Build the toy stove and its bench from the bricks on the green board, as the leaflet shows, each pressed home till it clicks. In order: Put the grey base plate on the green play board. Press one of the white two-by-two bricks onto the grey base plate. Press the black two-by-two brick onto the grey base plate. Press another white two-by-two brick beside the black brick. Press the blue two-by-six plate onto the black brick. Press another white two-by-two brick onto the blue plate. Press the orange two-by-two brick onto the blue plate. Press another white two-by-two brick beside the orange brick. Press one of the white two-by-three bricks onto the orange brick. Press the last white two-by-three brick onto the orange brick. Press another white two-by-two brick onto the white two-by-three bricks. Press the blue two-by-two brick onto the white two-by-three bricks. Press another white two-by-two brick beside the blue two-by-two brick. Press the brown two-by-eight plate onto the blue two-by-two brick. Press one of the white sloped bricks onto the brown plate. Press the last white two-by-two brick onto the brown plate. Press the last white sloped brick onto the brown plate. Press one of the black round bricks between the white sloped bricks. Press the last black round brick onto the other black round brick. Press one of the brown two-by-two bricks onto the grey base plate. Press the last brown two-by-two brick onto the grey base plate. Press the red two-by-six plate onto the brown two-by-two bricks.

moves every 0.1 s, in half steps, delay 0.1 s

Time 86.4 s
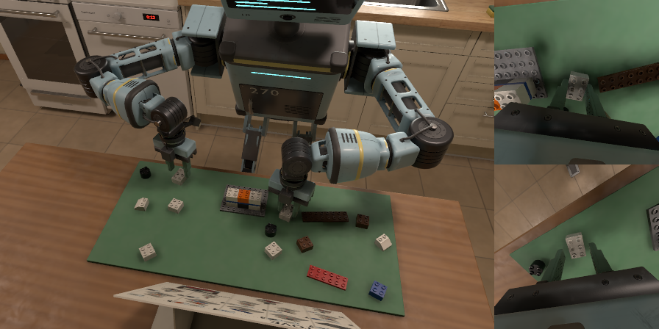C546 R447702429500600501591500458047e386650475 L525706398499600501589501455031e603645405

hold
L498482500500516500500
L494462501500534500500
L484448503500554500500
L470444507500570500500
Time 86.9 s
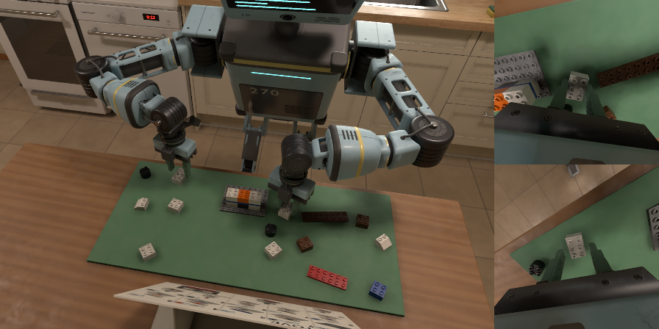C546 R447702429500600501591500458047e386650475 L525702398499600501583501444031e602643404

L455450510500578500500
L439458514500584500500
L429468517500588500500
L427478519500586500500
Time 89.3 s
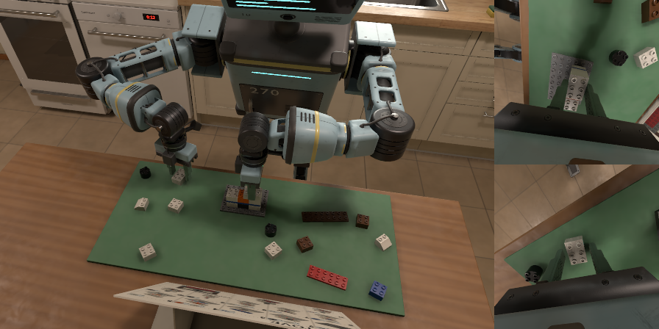C546 R447706430500600501591500458047e386651476 L501693404500600500485500401031e578639403

R500502500
hold
R500500500500500500469
hold
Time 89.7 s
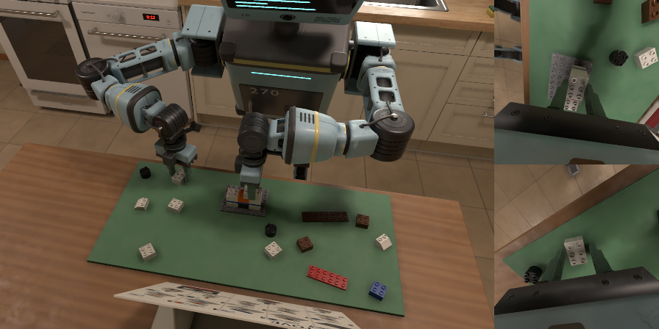C546 R447707429500600501591500458047e386652476 L501693404501600501485501401031e578639403

hold
hold
hold
hold
L500500500500500500516
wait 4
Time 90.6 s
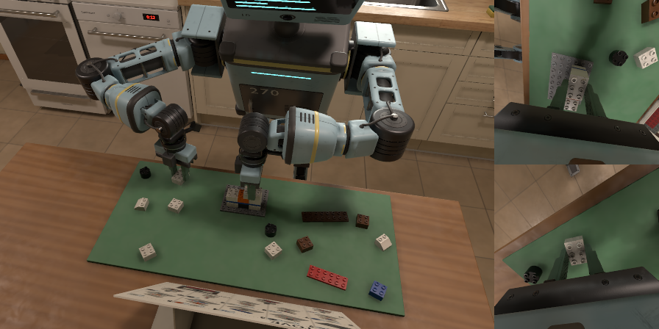C546 R447707429500600501591500458031e386652476 L501693404501600501485501401031e578639403

hold
hold
hold
R502494500500504500500 L502492500
R504482498500510500500 L502478500
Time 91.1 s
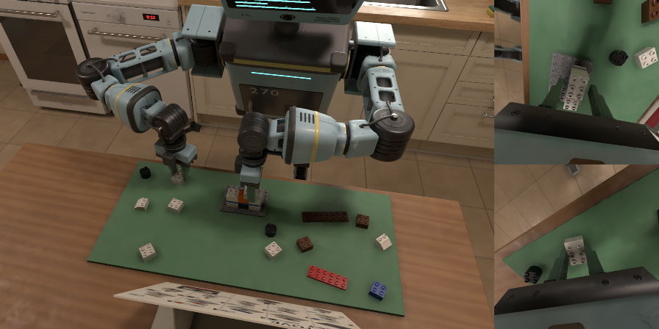C546 R447707429500600501591500458031e386652476 L501693404501600501485501401047e578639403

R515468491498522500500 L509472491500502500500
R534458481500536500500 L524476478500504500500
R557456469502554500500 L548486459500506500500
R580458454500572500500e554492407 L573500439500510500500
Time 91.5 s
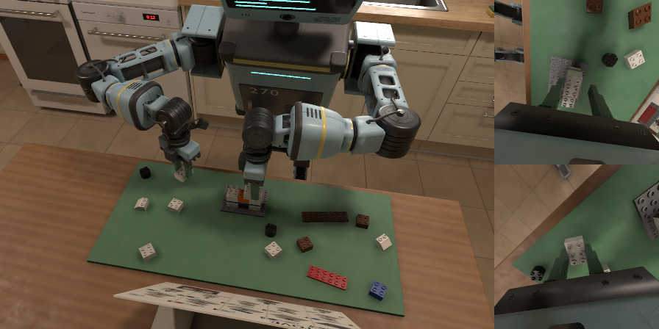C546 R453699426500600501579500439031e387650471 L504687401501600500483500402047e580636403

R592464449500580500500e561488404 L587510426500512500500
R594468449500584500500 L593516421500514500500
R594474447500584500500 L591520423500514500500
R597476445500582500500 L591522425500514500500
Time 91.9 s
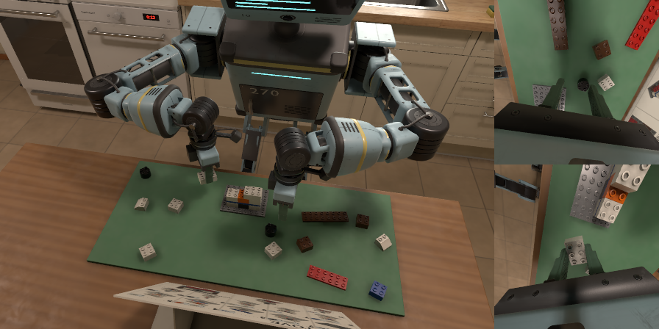C546 R472692416500600501531501405031e401649451 L523689385500600500473500404047e596637403

R586484452500568500500 L591520423500516500500
R563496466500544500500 L591518423500516500500
R534508481498524498500 L589520425500516500500
R513512493 L590520425500516500500
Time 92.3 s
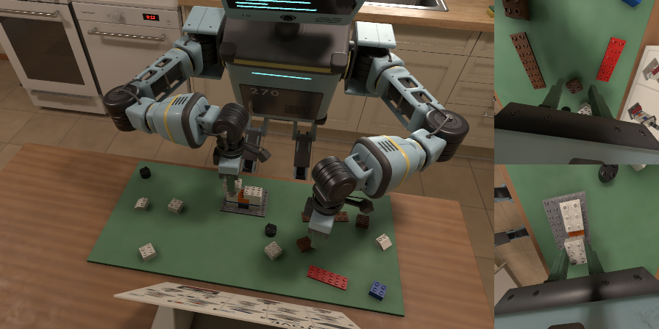C546 R488689407500600501490501401031e418648437 L541693370500600500464500407047e609640406

R502512498 L589520423500514500500e527502510
L589518423498514500500
L584516428498514500500
L574516437500512500500
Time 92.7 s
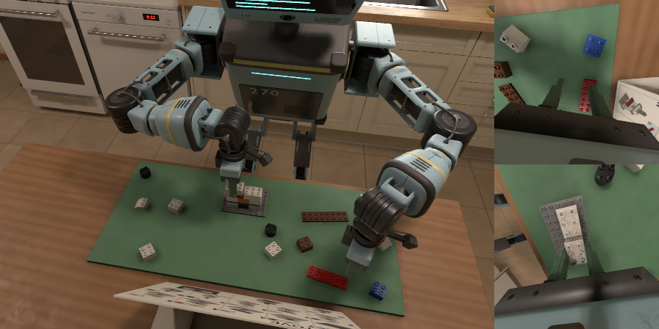C546 R489691406501600500486500401031e419649436 L563698351499600500453500412047e615642408

L558512450500508500500
L535508469
L519504484498502500500
L507502493
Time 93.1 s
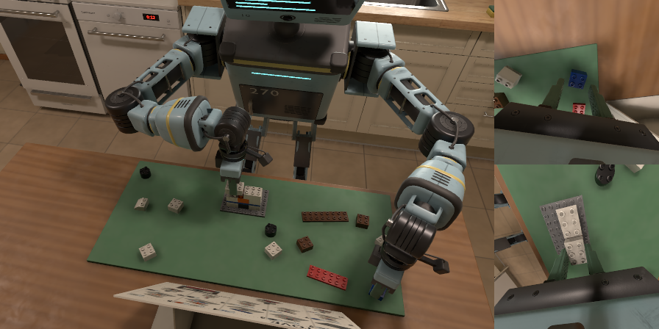C546 R489691406501600500486500401031e419649436 L574701341499600500448500414047e614643408

hold
hold
hold
hold
R502504500
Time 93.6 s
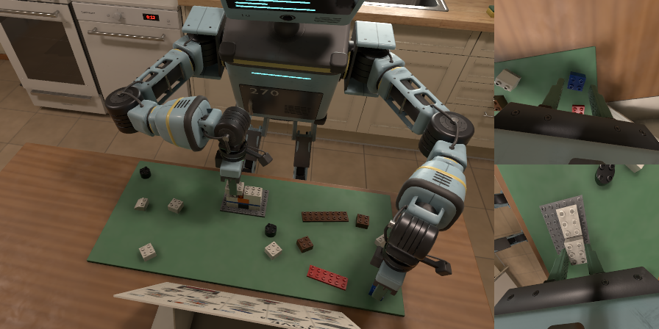C546 R489691406501600500486500401031e419649436 L575701341499600500448499415047e615643408

R504506500500502502500
R504508500
R504508498500500500500
R502508498
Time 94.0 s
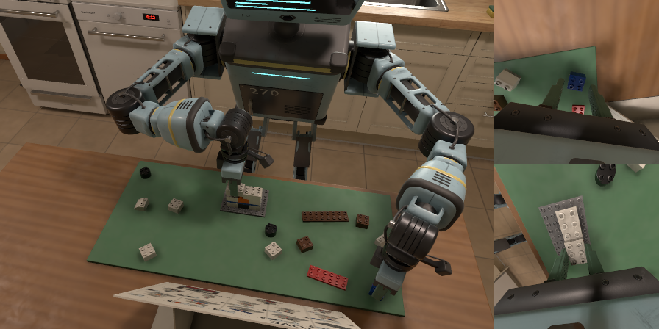C546 R490692406500600500485500401031e420649436 L575701341499600500448499415047e615643408

R500508500
R500514500
R500524500
R500534500
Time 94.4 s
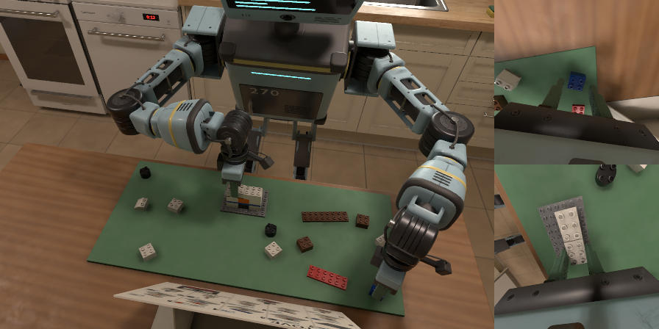C546 R490694406500600500485500401031e420650436 L575700341499600499448499415047e614643408

R500534500
R500520500e496502502
R498504502
R498498502
